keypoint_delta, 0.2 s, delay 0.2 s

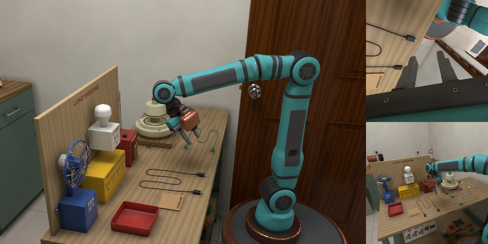R 62 637 1290, 54 83 -9, 73 -42 53, 36. Camera 792, 1 40 92, 100 -3 0

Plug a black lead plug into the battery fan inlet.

R486570385552460470507491515
